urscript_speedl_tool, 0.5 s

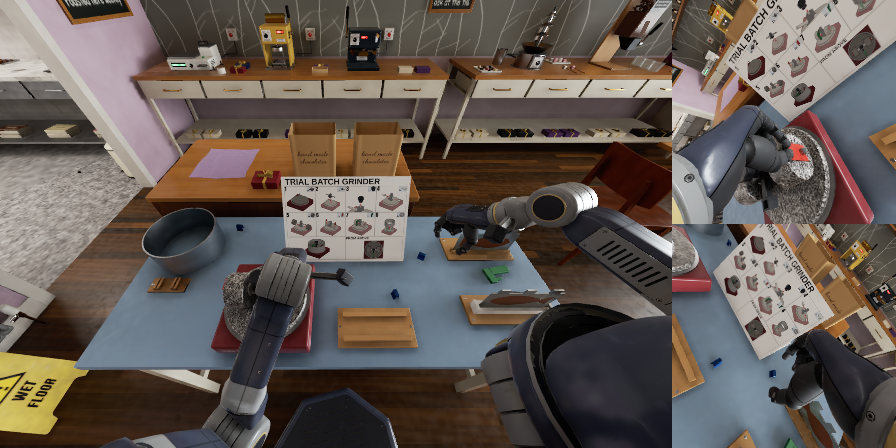R 288 451 359, 0 100 0, -54 0 84, 32, tips 15 15 124, 15 79 125, 6 43 75, -10 40 66, -21 39 60. L -101 509 284, -15 99 0, 6 1 -100, 0, tips 15 -38 124, 16 -54 125, 6 -44 74, -10 -40 66, -22 -39 59. Base. Camera 688, 0 73 68, 100 0 0

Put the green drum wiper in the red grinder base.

speedl(in_tool([0.000, 0.001, 0.000, 0.00, 0.00, 0.00]), a=5) # right
rq_move(169) # right
set_thumb([0.000, 0.000, 0.000]) # right
set_index([0.000, 0.000, 0.000]) # right
set_middle([0.000, 0.000, 0.000]) # right
set_ring([0.000, 0.000, 0.000]) # right
set_little([0.000, 0.000, 0.000]) # right
speedl(in_tool([-0.002, 0.000, -0.044, 0.00, 0.00, 0.02]), a=5) # left
rq_move(255) # left
set_thumb([0.000, 0.000, 0.000]) # left
set_index([0.000, 0.000, -0.002]) # left
set_middle([0.000, 0.000, 0.000]) # left
set_ring([0.000, 0.000, 0.000]) # left
set_little([0.000, 0.000, 0.000]) # left
set_base([0.000, 0.000, 0.000])
